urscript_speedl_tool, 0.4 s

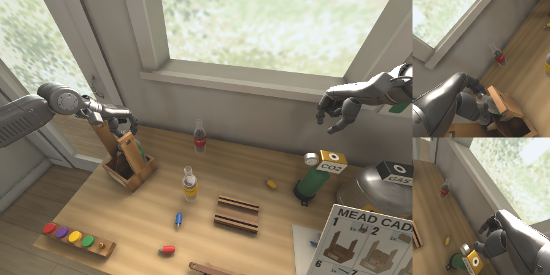R 304 295 329, 0 100 0, -26 0 97, 11, tips 15 29 124, 15 65 126, 6 44 74, -10 40 66, -22 39 60. L -276 432 435, 0 100 0, -61 0 -79, 17, tips 15 -31 124, 24 -63 125, 6 -63 125, -10 -43 56, -22 -42 51. Base. Head -5 46. Camera 656, 0 72 69, 100 0 0

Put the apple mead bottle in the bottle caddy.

speedl(in_tool([0.000, 0.000, 0.000, 0.00, 0.00, 0.00]), a=5) # right
rq_move(227) # right
set_thumb([0.000, 0.000, 0.000]) # right
set_index([0.000, 0.000, 0.000]) # right
set_middle([0.000, 0.000, 0.000]) # right
set_ring([0.000, 0.000, 0.000]) # right
set_little([0.000, 0.000, 0.000]) # right
speedl(in_tool([0.005, 0.001, 0.036, 0.00, 0.00, 0.00]), a=5) # left
rq_move(250) # left
set_thumb([0.000, 0.000, 0.000]) # left
set_index([0.000, 0.000, 0.000]) # left
set_middle([0.000, 0.000, 0.000]) # left
set_ring([0.000, 0.000, 0.000]) # left
set_little([0.000, 0.000, 0.000]) # left
set_base([0.000, 0.000, 0.000])
set_head([0.00, 0.00])
